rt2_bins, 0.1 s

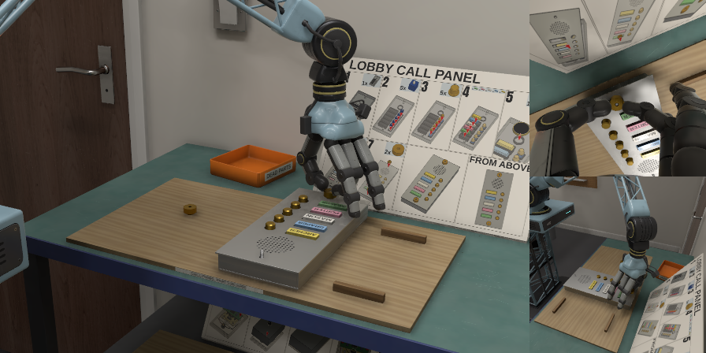R 752 -303 58, -3 -7 -100, -45 -89 7, 16, tips 0 -22 158, 30 95 177, 0 17 161, -30 94 176. Camera -432 -747 557, 84 41 -35, 44 -90 1

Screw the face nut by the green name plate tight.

0 128 128 128 128 129 121 253 128 128 128 128 128 128 128 128 128 128 128 128
